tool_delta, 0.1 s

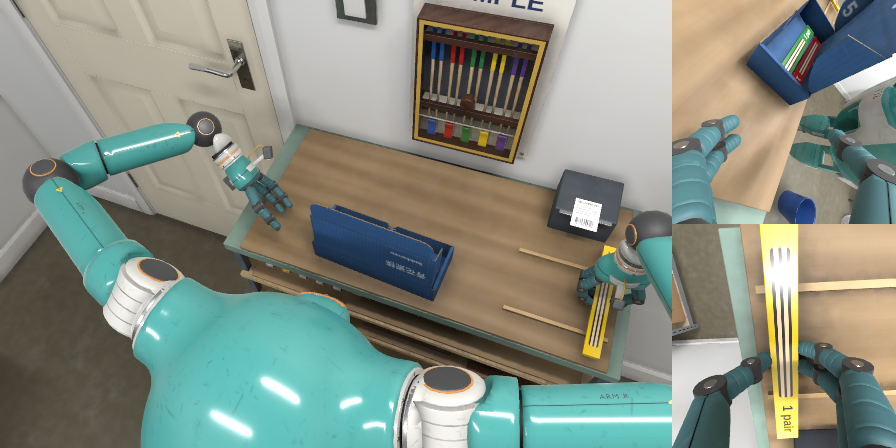R 425 968 438, 0 100 0, -92 0 39, 25, tips 0 -21 145, 12 21 146, -12 21 146. L -209 923 645, 57 67 -47, 0 -57 -82, 97, tips 0 58 145, 12 -56 147, -12 -56 147. Base. Camera 1855, -8 83 55, 100 9 0

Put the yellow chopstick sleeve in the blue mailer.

R506501471500500502486t500512496i500490497m500490497 L500500500500500500501t500500500i500500500m500500500 B500500500
